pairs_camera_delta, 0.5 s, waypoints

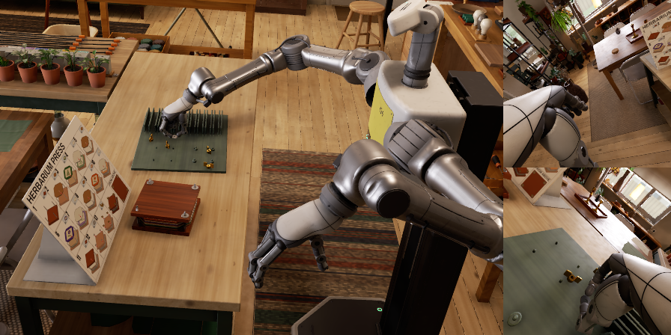R -278 -113 2088, -6 83 56, -96 11 -26, 4, tips 17 37 122, 19 67 123, 7 47 72, -11 44 63. L 65 173 1009, -5 83 56, 96 -10 25, 104, tips 9 10 133, 25 -112 135, 6 -113 135, -11 -113 131. Base. Camera 1107, 6 -83 -55

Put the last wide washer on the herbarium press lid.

R: position x=+0 y=-10 z=-6 rotation rx=+0.0 ry=+0.0 rz=-0.1 grip=-4 thumb thumb_x=+0 thumb_y=+6 thumb_z=-2 index index_x=+1 index_y=-4 index_z=-1 middle middle_x=+0 middle_y=+1 middle_z=-2 ring ring_x=+0 ring_y=+1 ring_z=-1 | L: position x=+0 y=+0 z=+0 | base forward=+0 left=+0 turn_left=+0.0
